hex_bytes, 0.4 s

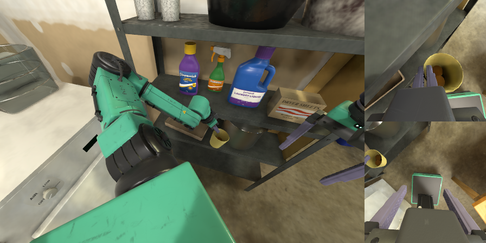R 275 264 117, 0 100 0, 46 0 -89, 80. L 176 497 385, 51 85 16, 45 -11 -89, 5. Camera 707, 0 75 67, 100 0 0

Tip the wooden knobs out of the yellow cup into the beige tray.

80080080080080080000067650C949B3891B858FFF
